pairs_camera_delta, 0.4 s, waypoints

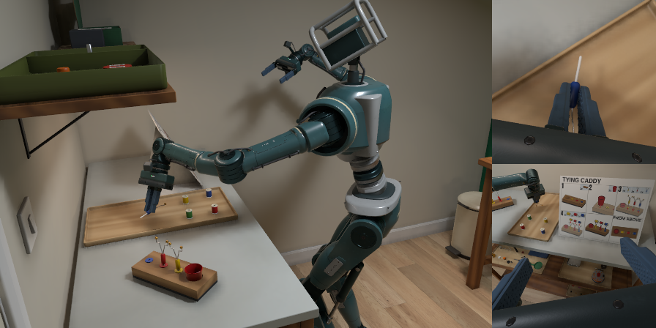R 119 -384 1827, -74 60 -31, -61 -41 68, 110. L -318 148 1379, -20 97 -9, -88 -14 45, 11. Base. Camera 1536, -4 -93 -36

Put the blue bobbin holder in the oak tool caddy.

R: position x=+0 y=+0 z=+0 | L: position x=+5 y=-40 z=-35 rotation rx=+5.5 ry=+11.9 rz=+1.1 grip=-11 | base forward=+0 left=+0 turn_left=+0.0
